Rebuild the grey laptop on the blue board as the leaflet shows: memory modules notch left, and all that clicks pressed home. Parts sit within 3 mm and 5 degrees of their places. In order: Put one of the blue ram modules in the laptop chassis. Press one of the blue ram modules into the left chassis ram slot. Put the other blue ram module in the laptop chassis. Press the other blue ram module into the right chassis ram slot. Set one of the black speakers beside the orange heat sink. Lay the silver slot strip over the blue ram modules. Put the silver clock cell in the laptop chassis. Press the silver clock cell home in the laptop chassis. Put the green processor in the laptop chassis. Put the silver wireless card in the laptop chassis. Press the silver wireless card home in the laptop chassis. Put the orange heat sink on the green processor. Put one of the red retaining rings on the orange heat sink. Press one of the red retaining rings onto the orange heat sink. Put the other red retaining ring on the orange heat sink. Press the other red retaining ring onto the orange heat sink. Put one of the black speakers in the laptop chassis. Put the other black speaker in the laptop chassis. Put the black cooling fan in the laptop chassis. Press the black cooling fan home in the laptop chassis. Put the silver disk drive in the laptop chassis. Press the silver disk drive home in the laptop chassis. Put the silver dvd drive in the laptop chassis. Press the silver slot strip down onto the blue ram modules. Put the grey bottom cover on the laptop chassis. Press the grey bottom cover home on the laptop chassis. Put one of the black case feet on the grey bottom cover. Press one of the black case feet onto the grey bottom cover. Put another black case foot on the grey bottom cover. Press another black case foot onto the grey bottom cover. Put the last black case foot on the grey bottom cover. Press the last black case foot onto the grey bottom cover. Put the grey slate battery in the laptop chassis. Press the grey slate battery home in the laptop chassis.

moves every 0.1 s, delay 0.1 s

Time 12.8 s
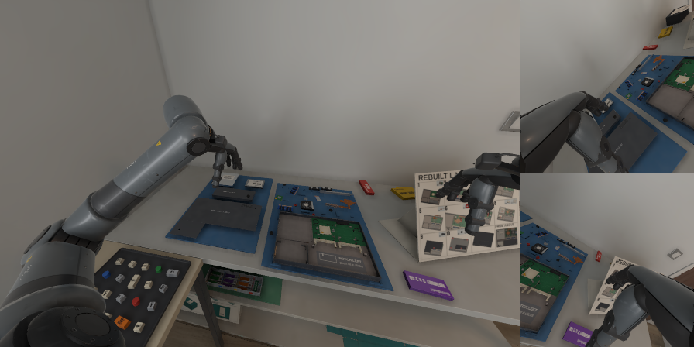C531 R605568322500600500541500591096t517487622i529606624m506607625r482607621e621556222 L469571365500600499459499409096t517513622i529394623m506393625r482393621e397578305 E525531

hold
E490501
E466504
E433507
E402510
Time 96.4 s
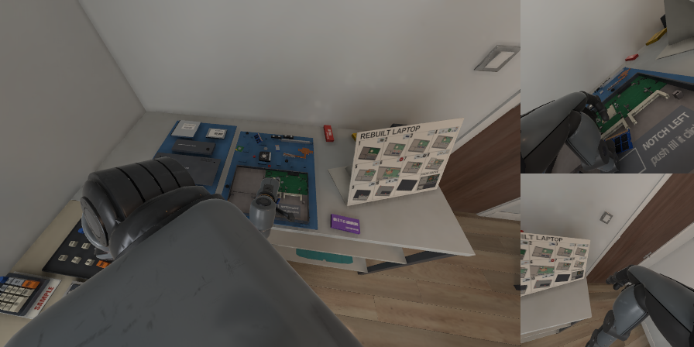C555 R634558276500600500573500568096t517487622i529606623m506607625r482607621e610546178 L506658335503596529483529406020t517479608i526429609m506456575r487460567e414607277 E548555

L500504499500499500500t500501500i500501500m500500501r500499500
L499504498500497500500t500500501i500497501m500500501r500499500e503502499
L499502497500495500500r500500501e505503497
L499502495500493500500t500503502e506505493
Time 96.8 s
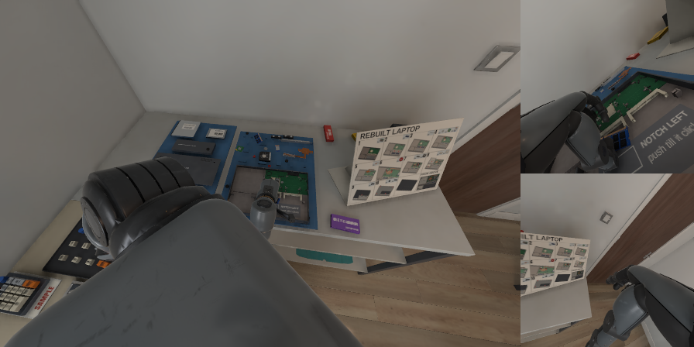C555 R634558276500600500573500568096t517487622i529606623m506607625r482607621e610546178 L506659335502596529485529405016t517475606i526431609m506456575r487459567e415607277 E548555

L498502493500492500500t500504502
L498502492500492500500
L498502493500493500500t500505502
L498502494500493500500
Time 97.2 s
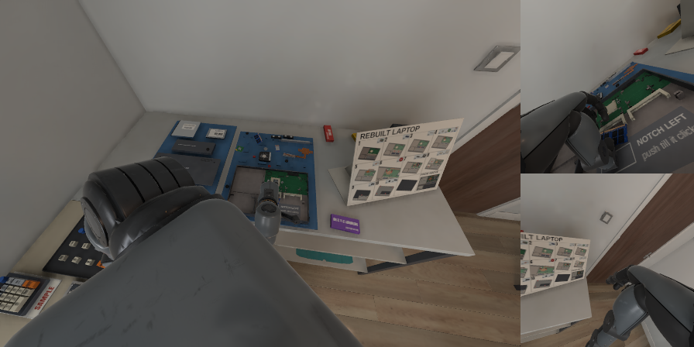C555 R634558276500600500573500568096t517487622i529606623m506607625r482607621e610546178 L505659332499596529496529404018t517477607i526429609m506456575r487460567e418609273 E548555

L498502494500493500500t500504502
L499502494500494501500
L499501495500495501500
L499499497
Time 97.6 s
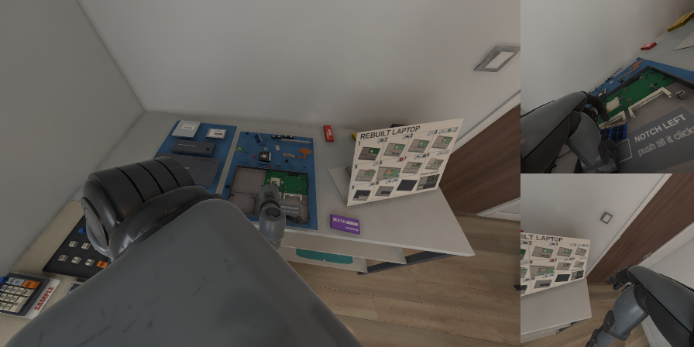C555 R634558276500600500573500568096t517487622i529606623m506607625r482607621e610546178 L505659330496596529505529405020t517479609i526429609m506456575r487460567e421611269 E548555

L499496499t500502500
L500493500
L500491501t500498499
L500493500
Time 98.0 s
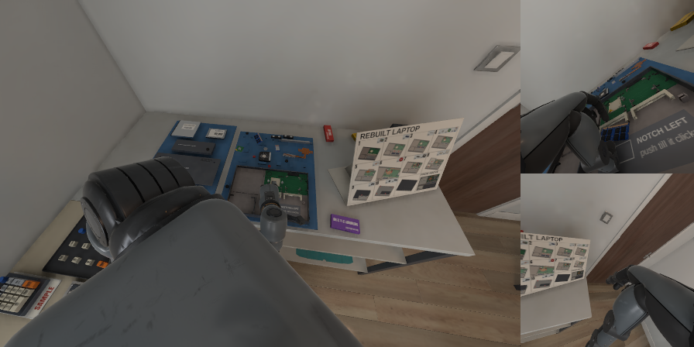C555 R634558276500600500573500568096t517487622i529606623m506607625r482607621e610546178 L505657329496596529506529405021t517481609i526429609m506456575r487460567e422612268 E548555

hold
hold
Lt500499499
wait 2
L502501506500507500500
L503501511499515500500
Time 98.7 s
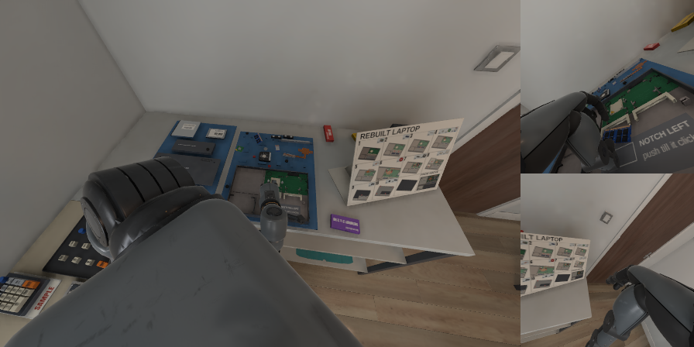C555 R634558276500600500573500568096t517487622i529606623m506607625r482607621e610546178 L505656329496596529506529405019t517478607i526429609m506456575r487460567e422612268 E548555

L503502512499518499500e479486522
L503504511500516499500e482486522
L502505507500510500500
L501506502
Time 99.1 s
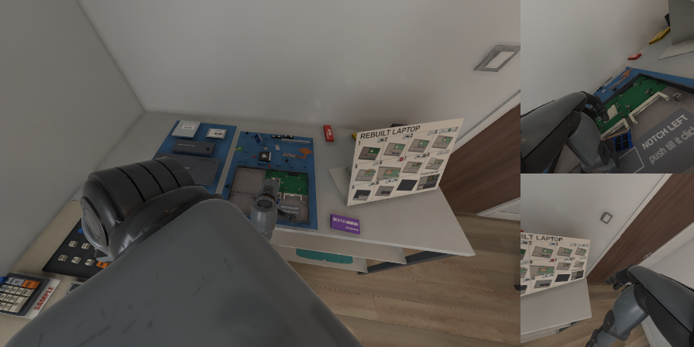C555 R634558276500600500573500568096t517487622i529606623m506607625r482607621e610546178 L506657334503596528484529406019t517478607i526429609m506456575r487460567e414607276 E548555

L500506499
hold
L499502498500497500500
L498502497500494500500t500501501
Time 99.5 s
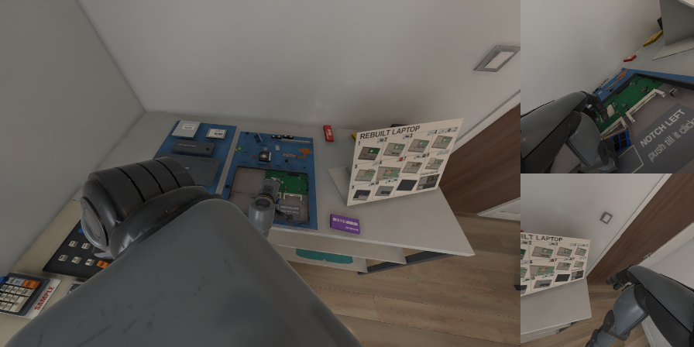C555 R634558276500600500573500568096t517487622i529606623m506607625r482607621e610546178 L506659335504596528481528406018t517477607i526429609m506456575r487460567e413606278 E548555

L498502495500492500500
L498502494500491500500
L498502493501491500500t500503502
L498502493501490500500
